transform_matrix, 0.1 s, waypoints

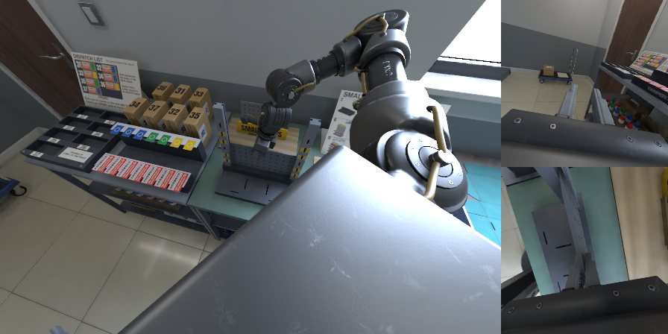R 416 -345 163, 22 14 -97, 56 -83 1, 5. L 348 405 101, 96 29 0, 29 -96 0, 26. Base. Head -41 56. Camera 104 -47 703, 42 -37 -83, -65 -76 0
right matrix: 0.797 0.564 0.216 0.416 0.546 -0.826 0.142 -0.345 0.259 0.005 -0.966 0.163; gripper: 0.005
left matrix: 0.002 0.285 0.959 0.348 -0.001 -0.959 0.285 0.405 1.000 -0.001 -0.002 0.101; gripper: 0.026
base: 0.000 0.000 0.000
head: -0.714 0.974

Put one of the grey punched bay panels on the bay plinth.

right matrix: 0.801 0.557 0.220 0.415 0.536 -0.831 0.149 -0.344 0.265 -0.001 -0.964 0.161; gripper: 0.000
left matrix: 0.003 0.283 0.959 0.348 0.008 -0.959 0.283 0.406 1.000 0.007 -0.005 0.102
head: -0.710 0.974
